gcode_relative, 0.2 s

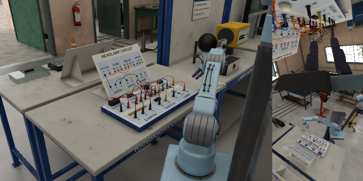R 112 -601 127, 62 53 -58, -65 76 -1, 23. Base. Camera 94 777 666, 25 -87 -43, -96 -27 0

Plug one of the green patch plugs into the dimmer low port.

M100 (base) -25.2 -46.6 0.1
